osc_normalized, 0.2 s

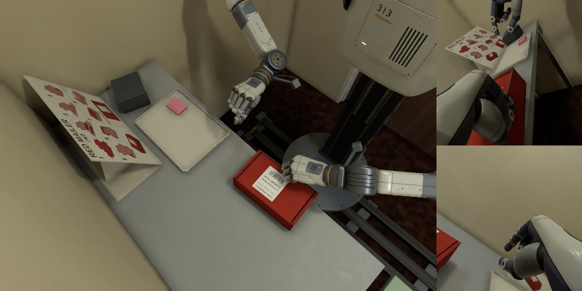R 424 -215 967, 75 15 -64, 63 12 77, 4, tips 15 33 124, 15 61 125, 7 44 74, -10 40 66, -21 39 60. L 404 -8 876, 14 -34 -93, -35 86 -37, 0, tips 21 -44 80, 17 -48 124, 6 -43 74, -10 -40 66, -23 -39 60. Base. Camera 760 143 1725, -27 -39 -88, -74 67 -8

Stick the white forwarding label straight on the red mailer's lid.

[0.000, 0.000, 0.000, 0.000, 0.000, 0.000, 0.91, 0.000, 0.000, 0.000, 0.000, 0.000, 0.000, 0.000, 0.000, 0.000, 0.000, 0.000, 0.000, 0.000, 0.000, 0.000, -0.001, 0.000, 0.025, 0.000, 0.001, 0.013, 1.00, 0.000, 0.000, 0.000, -0.006, -0.004, 0.005, 0.000, 0.000, 0.000, 0.000, 0.000, 0.000, 0.000, 0.000, 0.000, 0.000, 0.000, 0.000]
